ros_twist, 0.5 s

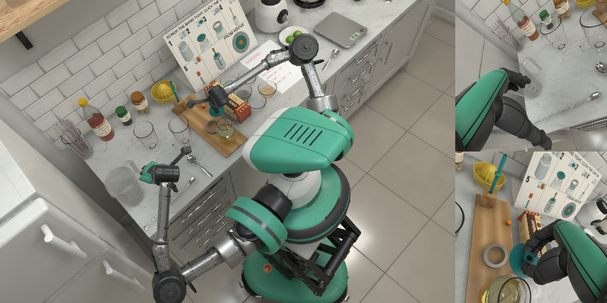R 484 -114 1085, 2 0 -100, 78 -62 1, 13, tips 15 32 124, 24 59 126, 6 61 125, -10 42 56, -22 41 51. L 408 256 1136, 0 0 -100, -100 0 0, 96, tips 15 12 123, 21 -106 124, 4 -106 125, -13 -107 122, -28 -104 102. Base. Camera -217 461 2229, 40 -33 -85, -78 -62 -12

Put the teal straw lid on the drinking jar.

right_twist: {linear: {x: -0.074, y: -0.001, z: 0.002}, angular: {x: 0.00, y: 0.00, z: 0.00}}
right_gripper: {position: 0.000}
right_thumb: {thumb_x: 0.000, thumb_y: 0.000, thumb_z: 0.000}
right_index: {index_x: 0.000, index_y: 0.000, index_z: 0.000}
right_middle: {middle_x: 0.000, middle_y: 0.000, middle_z: 0.000}
right_ring: {ring_x: 0.000, ring_y: 0.000, ring_z: 0.000}
right_little: {little_x: 0.000, little_y: 0.000, little_z: 0.000}
left_twist: {linear: {x: 0.000, y: 0.000, z: 0.000}, angular: {x: 0.00, y: 0.00, z: 0.00}}
left_gripper: {position: 0.096}
left_thumb: {thumb_x: 0.000, thumb_y: 0.000, thumb_z: 0.000}
left_index: {index_x: 0.000, index_y: 0.000, index_z: 0.000}
left_middle: {middle_x: 0.000, middle_y: 0.000, middle_z: 0.000}
left_ring: {ring_x: 0.000, ring_y: 0.000, ring_z: 0.000}
left_little: {little_x: 0.000, little_y: 0.000, little_z: 0.000}
cmd_vel: {linear: {x: 0.000, y: 0.000}, angular: {z: 0.000}}
